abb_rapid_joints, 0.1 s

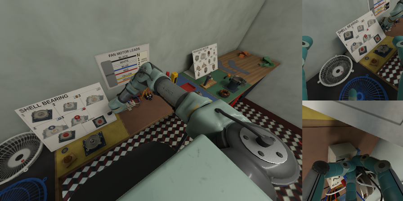R joints 87 7 -138 76 -150 63 -74, 655 -127 47, 62 -22 -75, 71 -25 66, 0, tips 0 -2 139, 9 2 145, -10 1 145. L joints -31 46 79 110 -89 100 -152, 282 511 375, 80 -54 -25, -50 -84 21, 142, tips 0 82 147, 71 -41 147, -71 -41 147. Torso joints 443. Base. Head -33 48. Camera 87 -40 676, 57 -37 -74, -54 -84 0
T_ROB_R: MoveAbsJ [87.3,7.0,-138.0,76.3,-150.1,62.8,-74.1], vmax, fine, tool0;
T_ROB_R: g_MoveTo 0.0;
T_ROB_R: Set_thumb [0.0,-1.7,138.9];
T_ROB_R: Set_index [9.0,1.8,145.0];
T_ROB_R: Set_middle [-9.9,1.3,145.2];
T_ROB_L: MoveAbsJ [-31.3,45.5,78.5,110.1,-89.5,100.3,-152.1], vmax, fine, tool0;
T_ROB_L: g_MoveTo 142.1;
T_ROB_L: Set_thumb [0.0,82.0,146.6];
T_ROB_L: Set_index [71.1,-41.1,146.5];
T_ROB_L: Set_middle [-71.1,-41.1,146.5];
Set_torso [442.9];
Set_base [0.0,0.0,0.0];
Set_head [-32.8,47.5];

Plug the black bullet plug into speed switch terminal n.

T_ROB_R: MoveAbsJ [86.4,6.9,-137.8,75.2,-149.2,61.7,-74.7], vmax, fine, tool0;
T_ROB_R: g_MoveTo 15.6;
T_ROB_R: Set_thumb [0.0,3.2,136.0];
T_ROB_R: Set_index [-18.0,-10.2,125.0];
T_ROB_R: Set_middle [17.1,-10.8,125.3];
T_ROB_L: MoveAbsJ [-31.2,45.7,78.4,110.1,-89.5,100.2,-151.9], vmax, fine, tool0;
Set_base [0.1,0.1,0.0];
Set_head [-32.7,47.5];
